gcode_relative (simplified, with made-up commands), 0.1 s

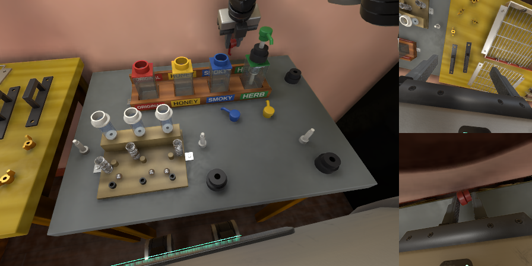R 671 -242 870, 37 -9 -92, -5 -100 8, 26. L 412 372 1106, 0 0 -100, 0 100 0, 110. Base. Head -11 56. Camera 110 -14 1211, 55 -11 -83, -20 -98 0

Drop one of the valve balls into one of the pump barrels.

T1 G91 G1 X-1.0 Y0.1 Z5.0 A0.0 B0.0 C0.0 S22.8
